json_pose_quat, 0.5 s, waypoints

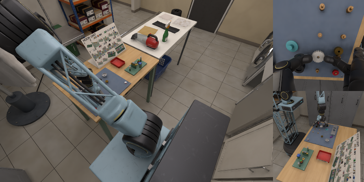R 579 -94 18, 0 0 -100, -100 0 0, 32, tips 0 -29 158, 30 116 165, 0 25 160, -30 117 164. Base. Camera -16 145 863, 36 -47 -81, -80 -60 0
{"arm": {"position": [0.579, -0.094, 0.018], "rotation": [0.002, 0.706, -0.708, -0.001], "gripper": 0.032, "thumb": [0.000, -0.029, 0.158], "index": [0.030, 0.116, 0.165], "middle": [0.000, 0.025, 0.160], "ring": [-0.030, 0.117, 0.164]}, "base": [0.000, 0.000, 0.000]}

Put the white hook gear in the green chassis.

{"arm": {"position": [0.580, -0.094, 0.037], "gripper": 0.017, "thumb": [0.000, -0.025, 0.157], "index": [0.030, 0.112, 0.168], "middle": [0.000, 0.020, 0.158], "ring": [-0.030, 0.101, 0.174]}}
